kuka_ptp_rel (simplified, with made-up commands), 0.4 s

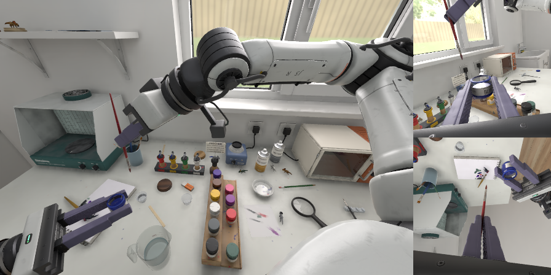R joints 124 54 -99 128 -94 49 -128, 470 -62 393, 58 54 -61, -58 80 14, 5. L joints 34 41 -45 102 -45 49 -80, 430 -11 251, 0 -100 0, -100 0 0, 36. Torso joints 334. Base. Head -35 34. Camera 143 -51 582, 68 -47 -56, -57 -82 0

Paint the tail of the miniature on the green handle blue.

R: PTP_REL {A1 -2.87, A2 -2.61, A3 0.68, A4 3.72, A5 -0.47, A6 -6.77, A7 -12.71}
R: GRIP(0.0)
L: PTP_REL {A1 0.06, A2 0.01, A3 -0.03, A4 0.04, A5 -0.02, A6 -0.04, A7 0.08}
L: GRIP(0.2)
